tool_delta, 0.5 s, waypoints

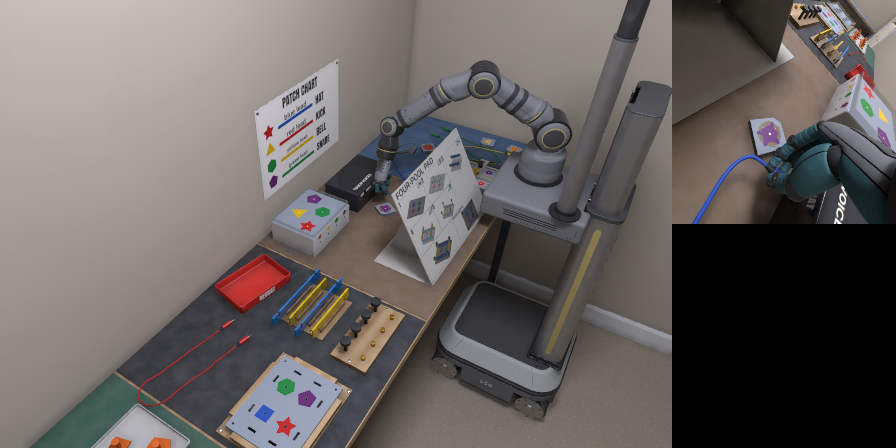R 159 1045 1423, 16 97 20, -52 26 -81, 5, tips 13 30 104, 21 46 105, 5 48 105. Base. Camera 1093, 0 64 77, 100 1 0

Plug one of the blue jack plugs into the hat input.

R496500499500500500495t503522491i497490496m499489494 B500500500
